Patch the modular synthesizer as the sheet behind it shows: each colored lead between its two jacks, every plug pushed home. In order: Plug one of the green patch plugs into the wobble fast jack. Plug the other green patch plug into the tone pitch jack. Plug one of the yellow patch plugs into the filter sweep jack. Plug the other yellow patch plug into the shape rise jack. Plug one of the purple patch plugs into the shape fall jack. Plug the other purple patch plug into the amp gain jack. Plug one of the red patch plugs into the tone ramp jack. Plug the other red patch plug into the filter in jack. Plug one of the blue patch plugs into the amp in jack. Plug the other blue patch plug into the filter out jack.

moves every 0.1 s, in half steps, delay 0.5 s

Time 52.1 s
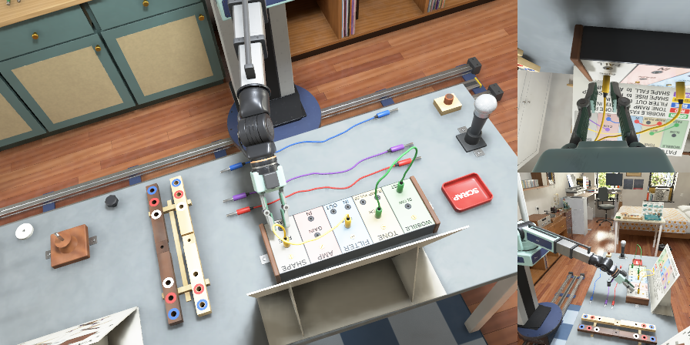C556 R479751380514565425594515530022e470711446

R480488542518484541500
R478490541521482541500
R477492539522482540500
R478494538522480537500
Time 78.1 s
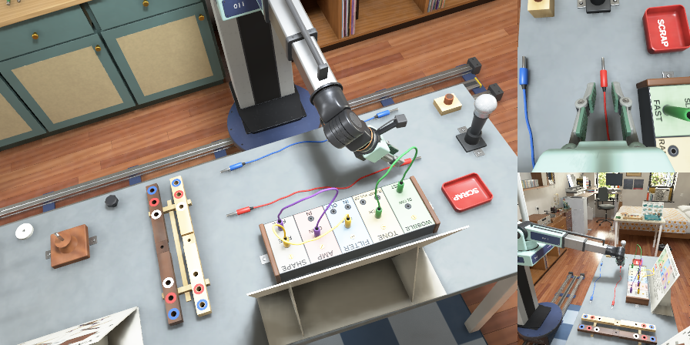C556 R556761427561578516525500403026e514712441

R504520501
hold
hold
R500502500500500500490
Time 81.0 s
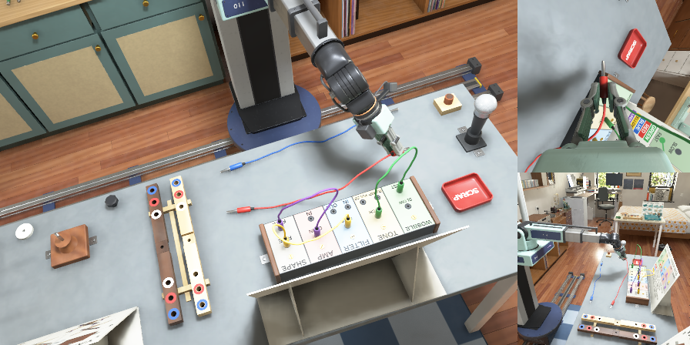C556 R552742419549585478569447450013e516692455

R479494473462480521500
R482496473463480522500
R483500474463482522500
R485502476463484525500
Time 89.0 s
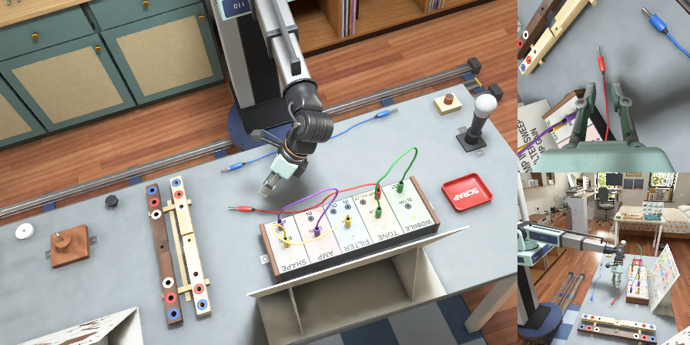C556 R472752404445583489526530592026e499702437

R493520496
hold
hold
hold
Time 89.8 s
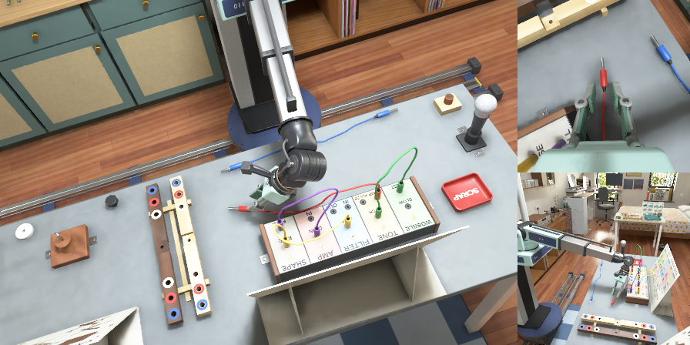C556 R464761400439578510516500599026e494712419

R493520501
hold
hold
R501500499500500500474
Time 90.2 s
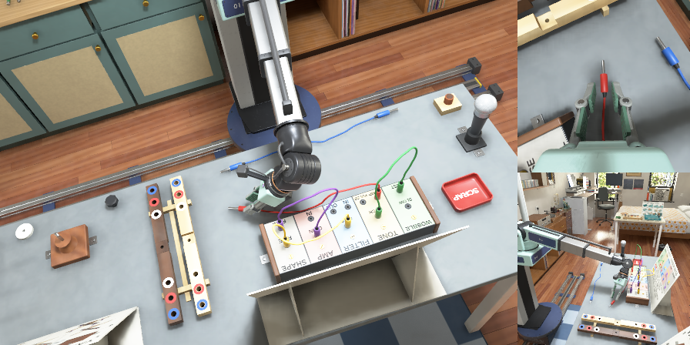C556 R460766400439578509514500599026e492715419

hold
hold
R500500500
hold
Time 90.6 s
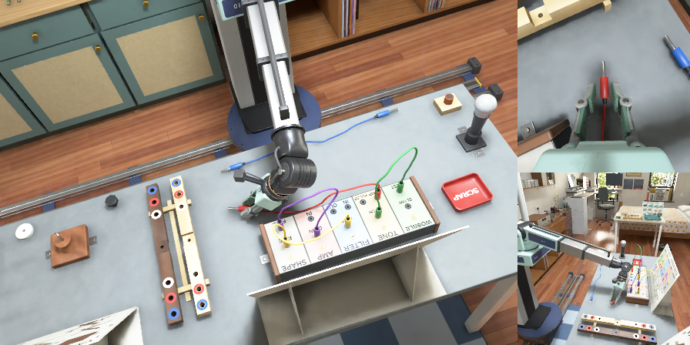C556 R458769401438578508513500599026e490720420

hold
R507468501487504498500
R516440504473508496500
R523426506462510493500
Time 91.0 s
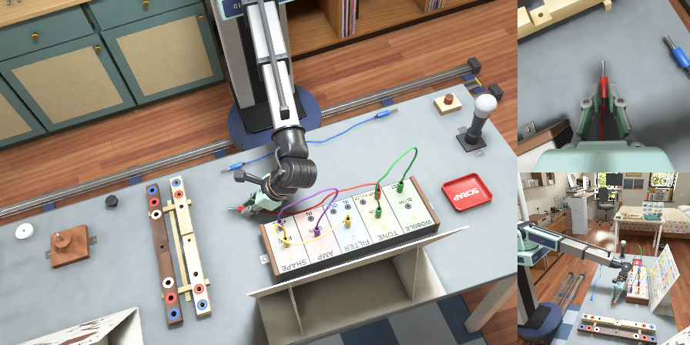C556 R458769400438578508513500599014e490720420

R528434506459512490500
R535444505458514488500
R542448503458514486500
R549450502458516483500
R554452500461516480500
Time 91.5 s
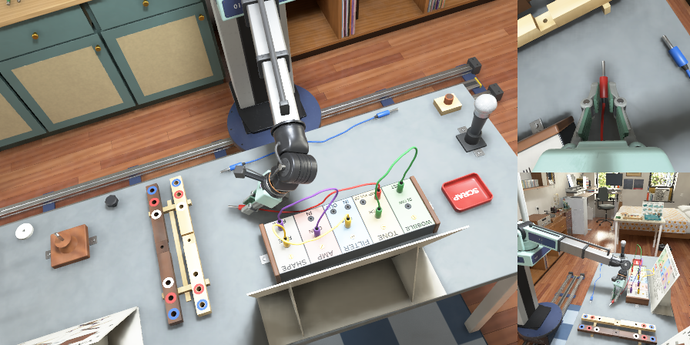C556 R459765400439579504515506599014e490715422

R561456499462516478500
R564458499463516477500
R571462498463516474500
R572464496463518474500
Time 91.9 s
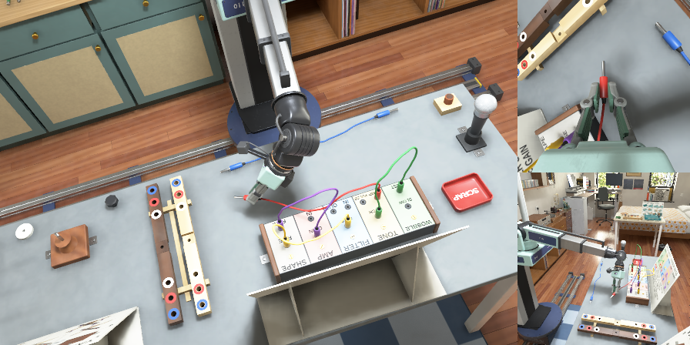C556 R465754401445582488524530592014e492704432

R574468498465518473500
R575472496466516471500
R574476495468516470500
R574480495468516467500
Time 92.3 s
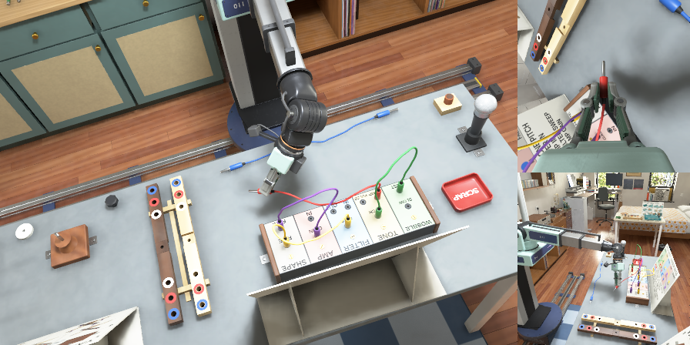C556 R475746401453584474538546580014e497696441

R571484495468514467500
R567488493469514466500
R564492493471512464500
R559496492472512463500
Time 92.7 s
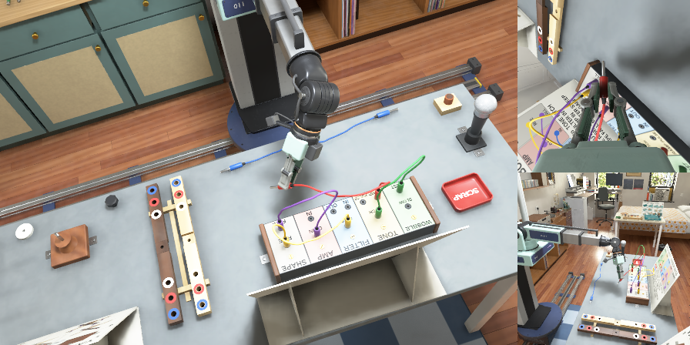C556 R488740401463584460554554564014e503691448

R555500493475510463500
R552502493478508460500
R548504492479506459500
R542508492481506457500
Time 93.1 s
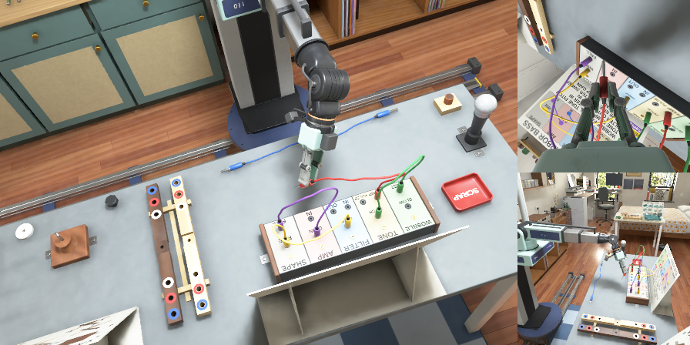C556 R501737400475581447570553548014e507690454

R535510493482504456500
R531514492486504455500
R527516490488502453500
R524520490490502456500
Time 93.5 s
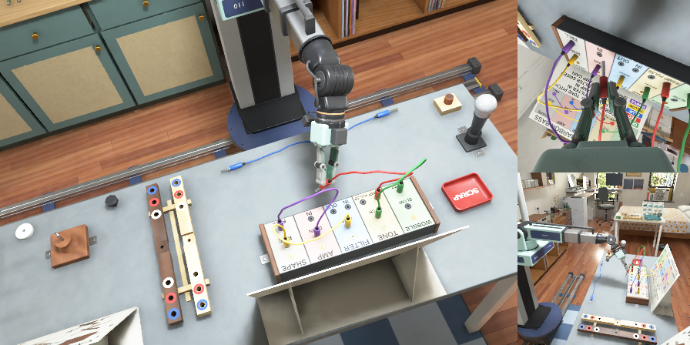C556 R511737398489576436584542535013e509692459

R517524492493502465500
R511522492497500477500
R506516494499500487500
hold
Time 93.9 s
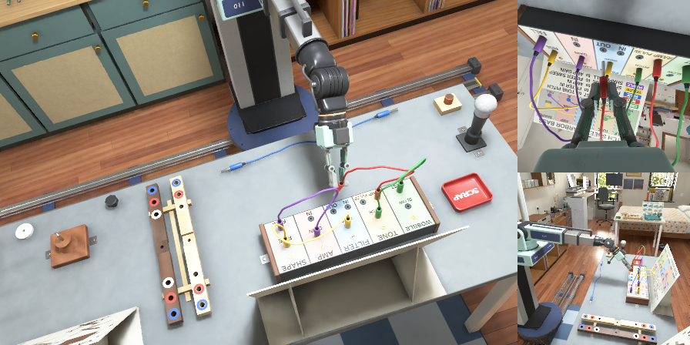C556 R518739397506569428593522528013e507697462

hold
hold
R503514500
R503528500
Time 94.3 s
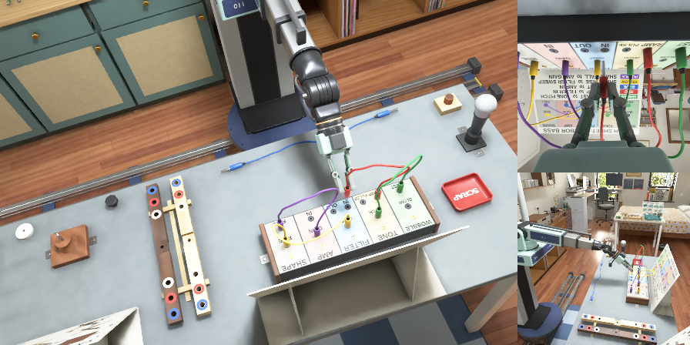C556 R521742395520563425596502527013e503703462

R501536499
R500534500
R500522500
R500514500
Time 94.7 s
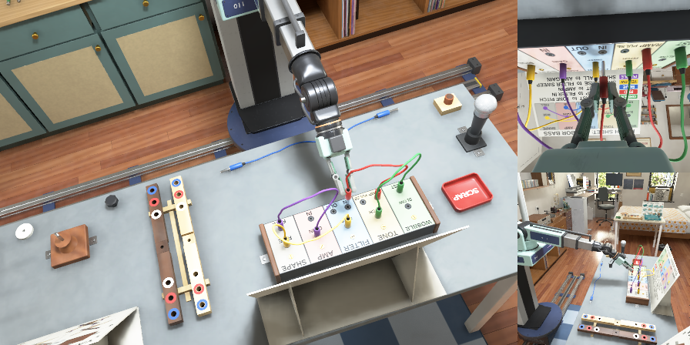C556 R521743395521562424596500527013e502704462

hold
hold
hold
hold
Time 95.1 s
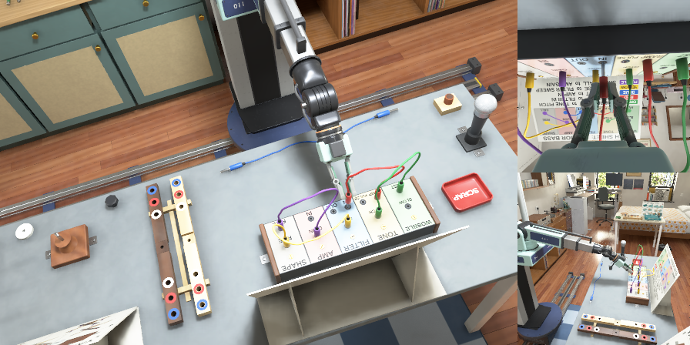C556 R522749395521562424596500527014e503709461

R500518500
R500536500
R500550500
R500552500
R501546499
hold
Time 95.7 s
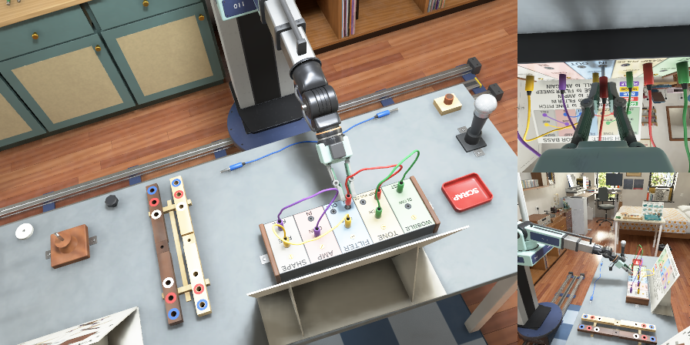C556 R522750395521562424596500527013e503710461

R501518499
R501506499
R500504500
hold
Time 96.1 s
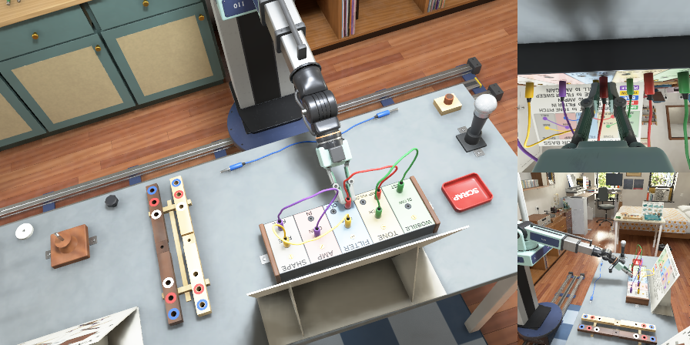C556 R522755395521560423596500527014e502715462

hold
R500500500500500500500
hold
hold
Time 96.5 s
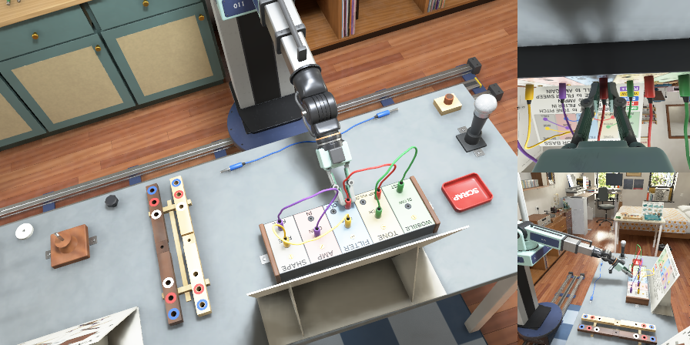C556 R522755395521560423596500527013e502716462

hold
R500500500500500500510
R500500500500500500508
hold
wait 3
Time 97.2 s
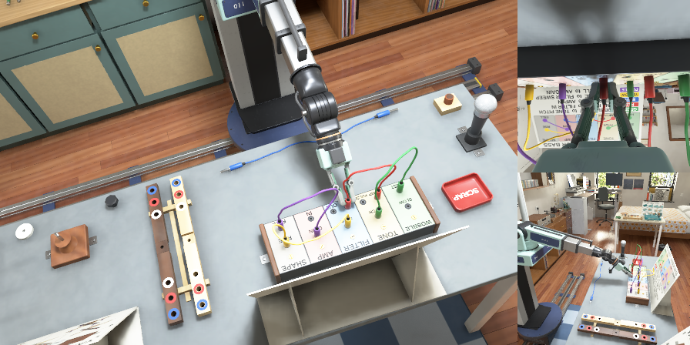C556 R522755395521561424596500527013e502715462

hold
hold
R487486530503496514500
R474474556505494528500
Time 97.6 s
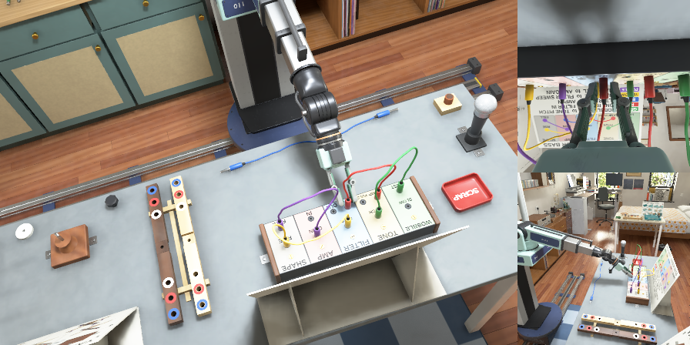C556 R522755395521561424596500527022e502715462

R467468569508492540500
R466472559508492542500
R463478548510490544500
R460480545511488545500
R457480545512486544500
R456484543515486544504
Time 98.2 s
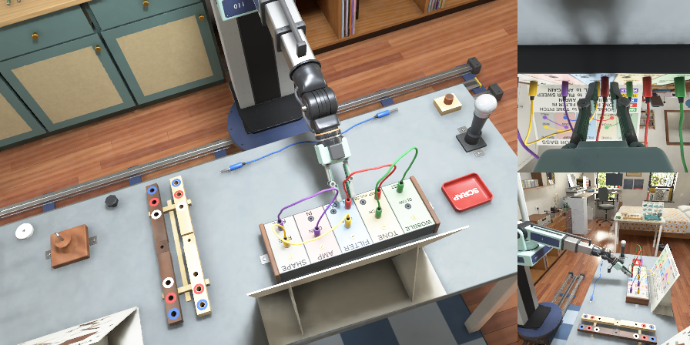C556 R520753399518564425596506529022e502712465

R452486542518484541500
R449488542518484541500
R445492543519482540500
R443494542521480538500
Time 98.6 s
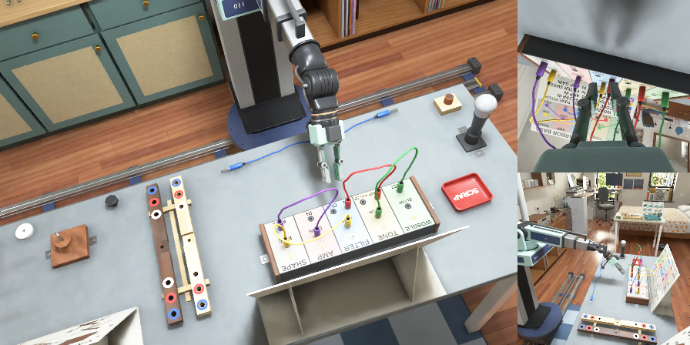C556 R513749409505571429589529535022e503705472

R439494541521480536500
R436496538522478534500
R435500536522478534500
R436504535524476536500
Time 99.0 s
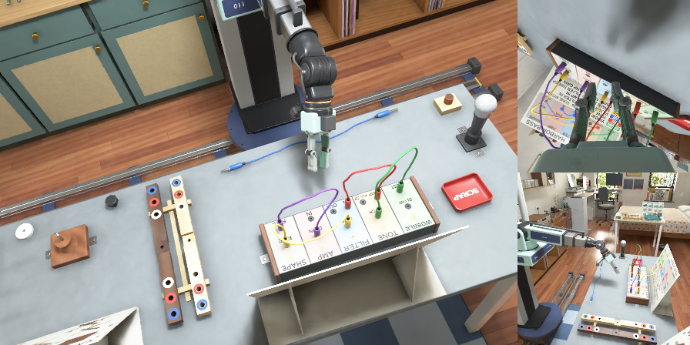C556 R505746416492577436575546547026e502699476

R435506533524476533500
R433508532524476533500
R435510531525476531500
R435512528525474531500
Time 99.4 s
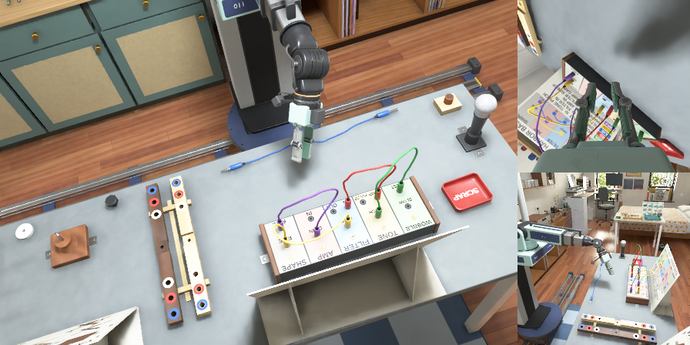C556 R494745424482581445557554562026e497696479

R438514525527474530500
R439516524527474530500
R443518522527474530500
R446518519528474529500
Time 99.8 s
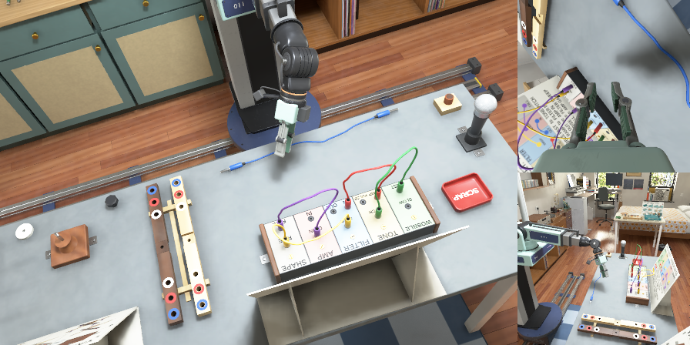C556 R483746430473584453535554576026e492696480

R452520517529474527500
R456524512529476527500
R460526511529476527500
R466526508531476526500
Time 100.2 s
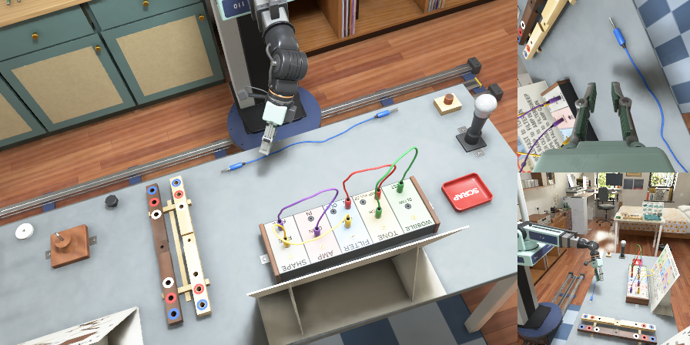C556 R472748434464585461513545588026e487697481

R472528505532476524500
R477532503532478521500
R483532503527484516500
R490528501518490510500
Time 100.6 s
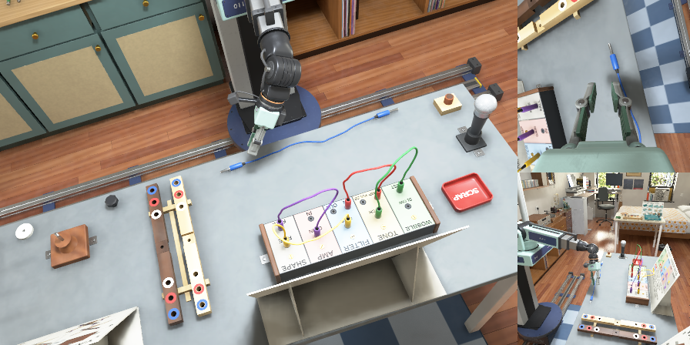C556 R463752437455584470492530595026e484701479

R496518501
hold
R500502500
hold
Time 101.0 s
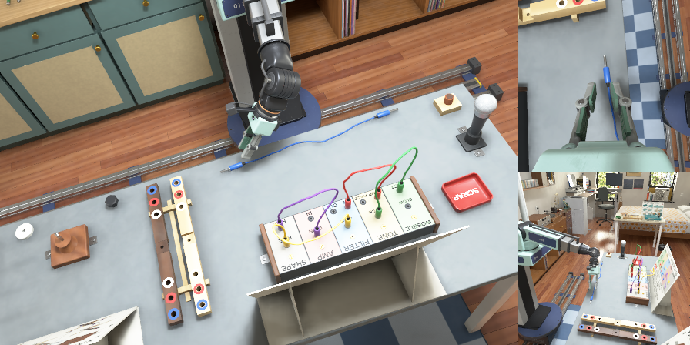C556 R457757439446582478475509596026e484706475

hold
R479526490500496500500
R462548484500494500500
R463552486
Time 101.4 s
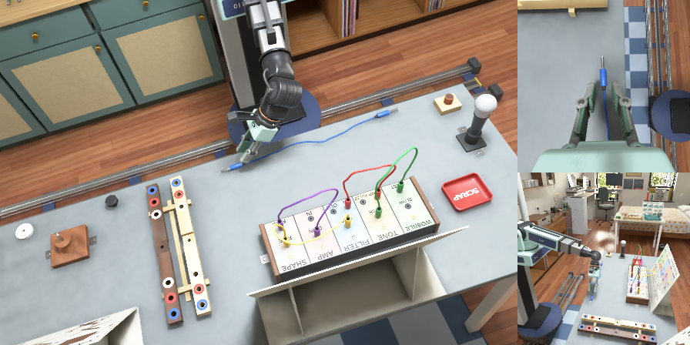C556 R456761439444581482470500595026e484710473

R479538493
R496520499
hold
hold
R500500500500500500474
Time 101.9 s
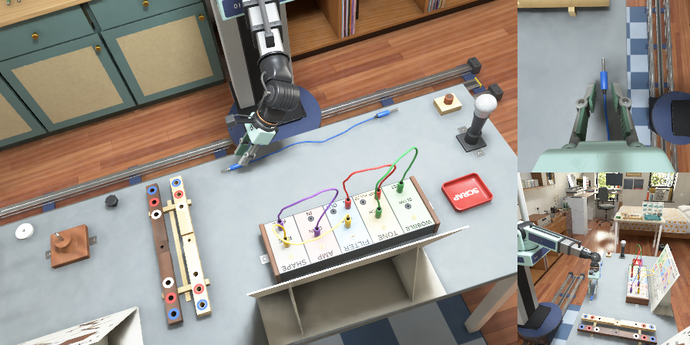C556 R453764438444581481468500595026e482713472

hold
hold
hold
hold
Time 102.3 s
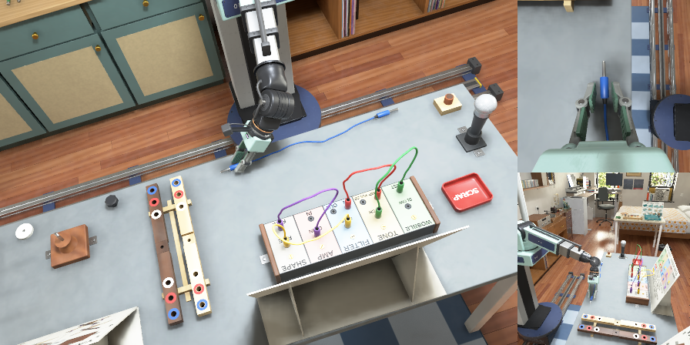C556 R451770437444581481468500595026e479717471

hold
R504470496490506493500
R509440492479514487500
R514428489470520481500
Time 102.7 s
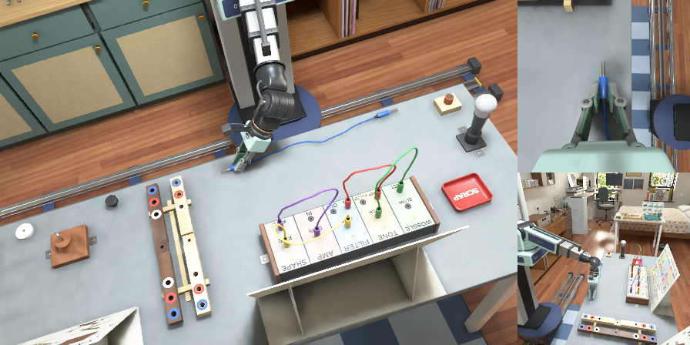C556 R451770437444581481468500595014e479717471

R517436486468524479500
R521446479468524476500
R526450475469526474500
R531452469471526473500
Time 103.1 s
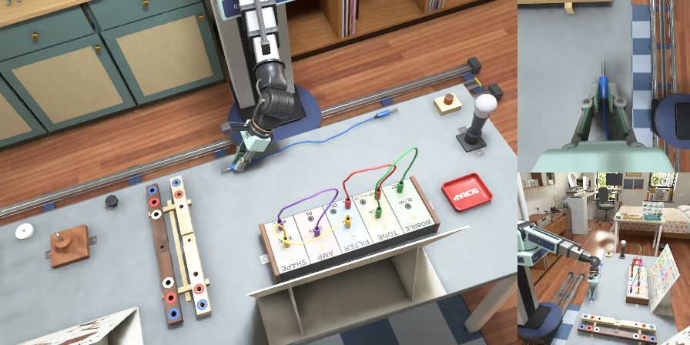C556 R451767436445581480469503595013e479716472

R536456465472526471500
R538458462472526471500
R541460459472526471500
R546462455473528470500
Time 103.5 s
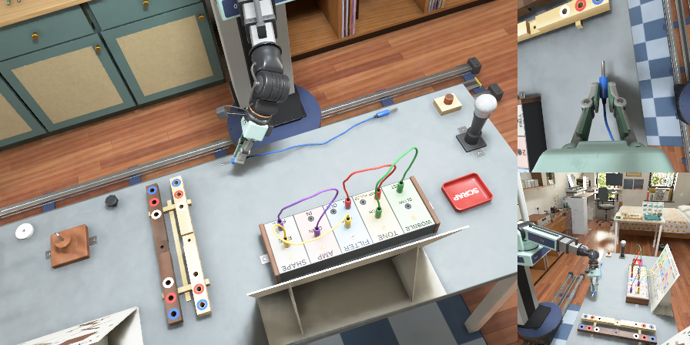C556 R454756433453583471485525596013e478705474

R548466455473528470500
R550468451473526470500
R553472451475526469500
R551476449475526469500
